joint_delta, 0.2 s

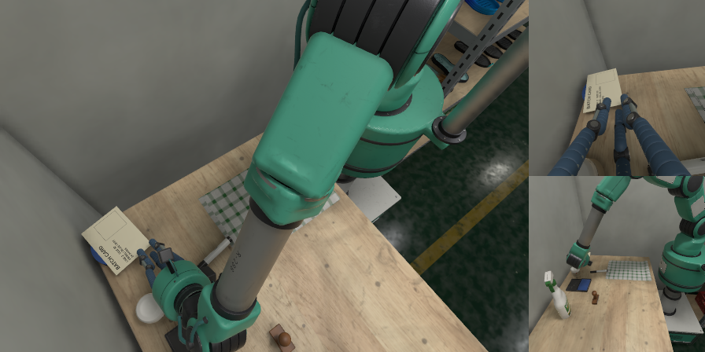R joints -21 36 29 83 -63 68 -63, 764 18 70, 15 -83 -54, -81 -41 42, 24. Torso joints 154. Camera 690 305 822, -31 -35 -88, -81 59 5

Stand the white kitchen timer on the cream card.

R532471454489673474407532
